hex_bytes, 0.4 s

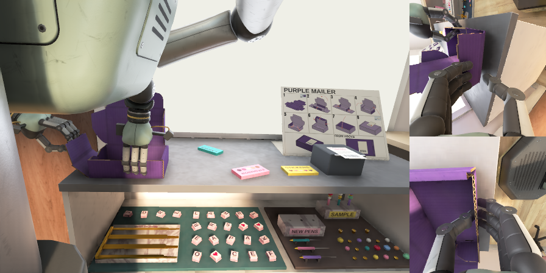R -188 274 588, -10 99 6, 9 7 -99, 0, tips 0 -9 144, 23 6 147, 0 6 146, -23 5 146. L -418 229 656, 81 57 9, -57 82 -2, 19, tips 0 18 144, 23 -18 146, 0 -19 146, -23 -18 146. Base. Camera 1029, 1 28 96, 100 -4 0

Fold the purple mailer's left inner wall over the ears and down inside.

800800800800800800FFF8008008008008008008008008008008008007FF8028288077FE818D36800800800800800800800800800800800800800800800
